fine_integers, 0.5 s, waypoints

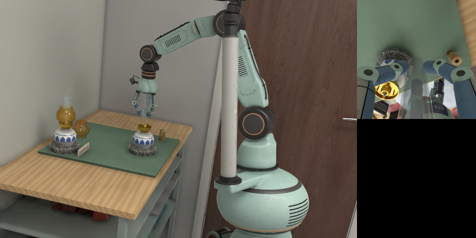R 410 187 153, 1 0 -100, -32 -95 0, 25, tips 0 -21 146, 17 10 146, -18 11 147. Base. Camera -903 1182 640, 71 -64 -29, -64 -76 12
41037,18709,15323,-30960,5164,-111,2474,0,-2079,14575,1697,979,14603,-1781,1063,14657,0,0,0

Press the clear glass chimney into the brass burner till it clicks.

33688,23344,18048,-30172,8716,82,1062,0,-666,13897,-224,-34,13518,253,-145,13503,50,-37,9
